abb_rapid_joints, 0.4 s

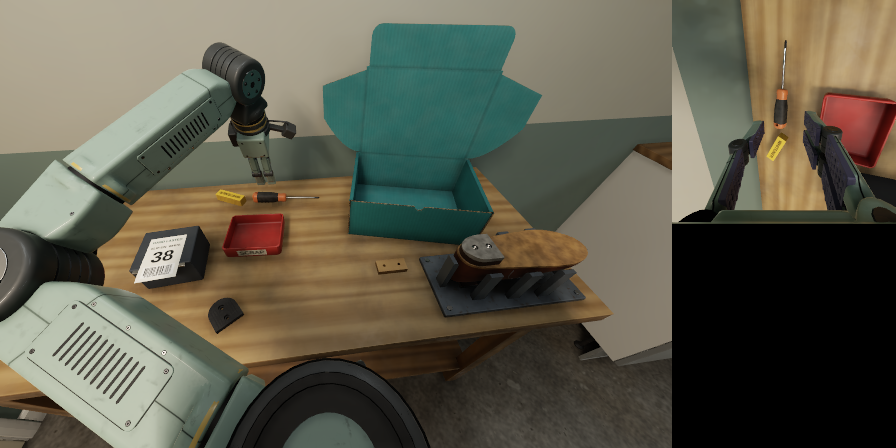R joints -68 102 70 101 88 91 51, 767 135 158, 36 5 -93, -93 -4 -36, 50. Torso joints 618. Base. Head -4 46. Camera 236 -5 499, 69 -5 -72, -7 -100 0
MoveAbsJ [-67.6,102.3,70.0,101.5,88.5,91.3,51.0], vmax, fine, tool0;
g_MoveTo 50.1;
Set_torso [618.1];
Set_base [0.0,0.0,0.0];
Set_head [-3.9,46.1];

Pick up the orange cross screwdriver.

MoveAbsJ [-54.4,98.8,74.4,67.2,80.2,97.9,73.9], vmax, fine, tool0;
Set_base [-0.1,0.1,0.0];
Set_head [-4.0,46.0];
